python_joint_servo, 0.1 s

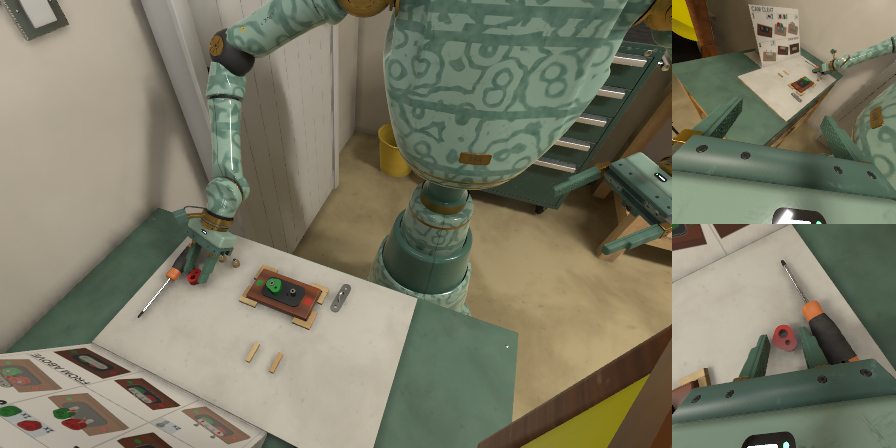R joints -14 64 -30 83 -8 -30 -69, 332 -579 34, 60 -33 -72, -47 -88 1, 42. L joints -19 46 -1 138 101 -58 152, 302 143 306, 34 -86 -39, -92 -38 5, 110. Torso joints 455. Base. Camera 725 -185 709, -65 -11 -75, -15 99 -1
right.servo_j([-0.250, 1.110, -0.520, 1.448, -0.147, -0.525, -1.196])
right.gripper.move(0.042)
left.servo_j([-0.325, 0.801, -0.025, 2.411, 1.765, -1.008, 2.655])
left.gripper.move(0.110)
torso.move(0.455)
base.move(0.000, 0.000, 0.000)

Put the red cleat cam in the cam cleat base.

right.servo_j([-0.240, 1.097, -0.524, 1.436, -0.150, -0.527, -1.200])
left.servo_j([-0.325, 0.801, -0.025, 2.411, 1.766, -1.008, 2.654])
